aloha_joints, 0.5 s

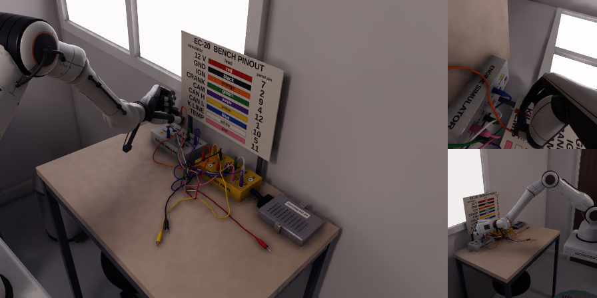R joints -23 46 95 26 -41 -75, 853 253 126, 85 -39 -36, 42 91 1, 0, tips 25 54 155, 26 77 157, 10 64 88, -14 61 79, -31 59 72. Torso joints 582. Base. Camera 57 -570 778, 65 51 -57, 65 -76 6
[-0.407, 0.809, 1.654, 0.446, -0.720, -1.313, 0.00, 0.025, 0.054, 0.155, 0.026, 0.077, 0.157, 0.010, 0.064, 0.088, -0.014, 0.061, 0.079, -0.031, 0.059, 0.072, 0.582, 0.000, 0.000, 0.000]

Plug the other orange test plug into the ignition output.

[-0.394, 0.828, 1.641, 0.386, -0.719, -1.280, 0.00, 0.026, 0.068, 0.147, 0.029, 0.062, 0.149, 0.010, 0.065, 0.087, -0.015, 0.063, 0.077, -0.031, 0.060, 0.070, 0.582, 0.000, 0.000, 0.000]
